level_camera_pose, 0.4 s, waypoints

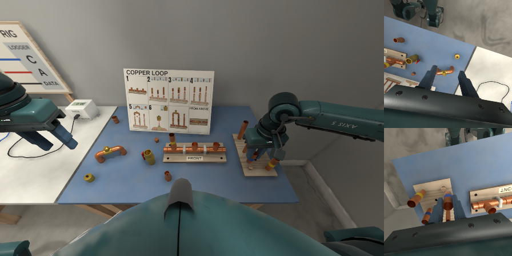R 221 400 249, -1 100 -2, -100 -1 -4, 21. L -339 263 196, 0 100 1, -100 0 -7, 52. Base. Head -4 46. Camera 501, 0 72 69, 100 0 0
R555600312499600498400499496021 L415566299500600501400500493052 B500500500 E500500

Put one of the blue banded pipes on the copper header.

R519586327498600497400498496000
